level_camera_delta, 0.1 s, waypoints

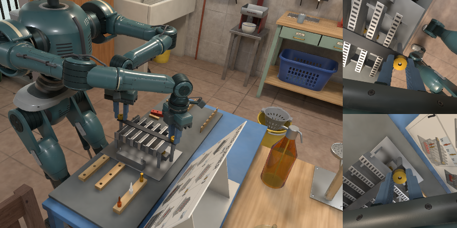R 72 629 791, 0 100 0, 56 0 -83, 23. L -129 630 902, 0 100 0, -97 0 25, 23. Base. Camera 759, 6 56 83, 100 -10 0

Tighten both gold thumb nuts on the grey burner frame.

R500500500500500500508 L501500500500499499508 B500500500
